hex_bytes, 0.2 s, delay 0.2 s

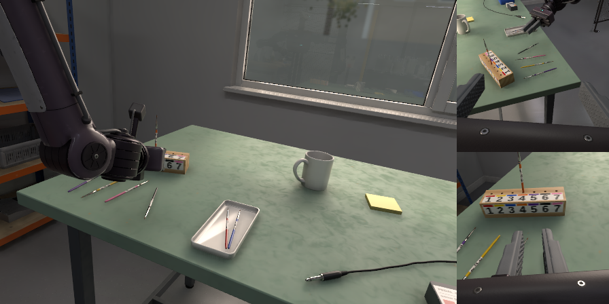R -164 271 665, -1 36 93, 100 0 1, 21. L -563 105 961, 73 33 -60, -66 13 -74, 110. Camera 380, 3 34 94, 100 -9 0

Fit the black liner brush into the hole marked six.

67283F75981D6A1803CF9800800801800800800000
